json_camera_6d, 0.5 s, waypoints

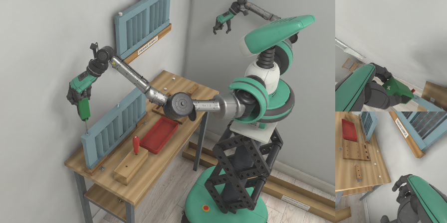R 332 -487 2000, -6 73 68, -96 14 -23, 41, tips 16 9 116, 15 85 118, 6 43 74, -9 40 66, -21 39 59. L -335 -51 1270, -5 72 70, 91 -25 32, 35, tips 19 -26 127, 22 -78 127, 3 -75 126, -10 -40 66, -22 -40 59. Base. Camera 1291, 6 -73 -68
{"right": {"position": [0.332, -0.487, 2.000], "rotation": [0.261, 0.670, -0.695, -0.963, 0.137, -0.231], "gripper": 0.041, "thumb": [0.016, 0.009, 0.116], "index": [0.015, 0.085, 0.118], "middle": [0.006, 0.043, 0.074], "ring": [-0.009, 0.040, 0.066], "little": [-0.021, 0.039, 0.059]}, "left": {"position": [-0.335, -0.051, 1.270], "rotation": [-0.403, -0.652, 0.642, 0.914, -0.249, 0.321], "gripper": 0.035, "thumb": [0.019, -0.026, 0.127], "index": [0.022, -0.078, 0.127], "middle": [0.003, -0.075, 0.126], "ring": [-0.010, -0.040, 0.066], "little": [-0.022, -0.040, 0.059]}, "base": [0.000, 0.000, 0.000]}

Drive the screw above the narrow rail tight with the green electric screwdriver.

{"right": {"position": [0.332, -0.487, 2.000], "rotation": [0.261, 0.669, -0.696, -0.963, 0.136, -0.231], "gripper": 0.040, "thumb": [0.015, 0.009, 0.116], "index": [0.015, 0.085, 0.118], "middle": [0.006, 0.043, 0.074], "ring": [-0.009, 0.041, 0.066], "little": [-0.021, 0.039, 0.059]}, "left": {"position": [-0.334, -0.057, 1.265], "rotation": [-0.486, -0.623, 0.613, 0.872, -0.307, 0.380], "gripper": 0.021, "thumb": [0.018, -0.059, 0.117], "index": [0.022, -0.060, 0.124], "middle": [0.004, -0.059, 0.122], "ring": [-0.010, -0.040, 0.066], "little": [-0.022, -0.040, 0.059]}, "base": [0.000, 0.000, 0.000]}
